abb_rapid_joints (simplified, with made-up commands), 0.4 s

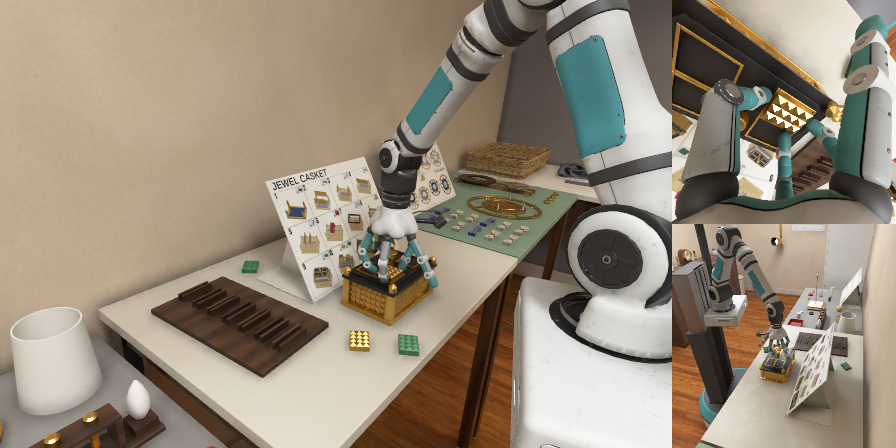R joints 37 22 120 0 39 -93, 418 -271 103, 0 0 -100, 57 82 0, 56, tips 0 -37 147, 102 -34 138, 22 31 147, -19 27 145, -97 -32 142. Torso joints 665. Base. Camera 221 559 518, 35 -87 -35, -92 -38 5
MoveAbsJ [37.2,21.6,119.8,0.2,38.7,-92.7], v10, fine, tool0;
g_MoveTo 56.2;
Set_thumb [0.0,-37.0,146.9];
Set_index [102.3,-33.5,138.1];
Set_middle [22.5,30.7,146.7];
Set_ring [-18.6,27.5,144.7];
Set_little [-97.2,-32.0,141.7];
Set_torso [665.1];
Set_base [0.0,0.0,0.0];

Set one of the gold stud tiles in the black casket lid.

MoveAbsJ [36.6,17.1,121.4,0.2,41.7,-94.8], v80, fine, tool0;
g_MoveTo 58.2;
Set_thumb [0.0,-37.0,146.8];
Set_index [106.0,-34.3,134.9];
Set_middle [22.4,30.6,146.7];
Set_ring [-20.5,30.1,146.6];
Set_little [-105.0,-34.3,135.9];
Set_base [0.1,-0.1,0.0];
